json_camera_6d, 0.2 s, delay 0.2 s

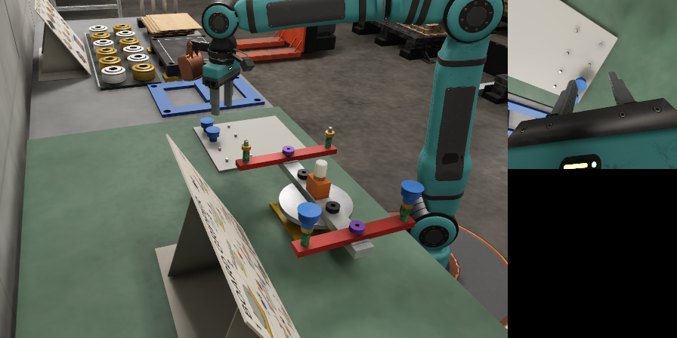R -84 -165 1148, -4 84 54, -45 46 -76, 55. Base. Camera 632, 4 -84 -54
{"arm": {"position": [-0.084, -0.165, 1.148], "rotation": [0.892, 0.271, -0.362, -0.450, 0.464, -0.763], "gripper": 0.055}, "base": [0.000, 0.000, 0.000]}

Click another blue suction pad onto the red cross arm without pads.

{"arm": {"position": [-0.116, -0.157, 1.241], "rotation": [0.892, 0.276, -0.358, -0.450, 0.470, -0.759], "gripper": 0.055}, "base": [0.000, 0.000, 0.000]}
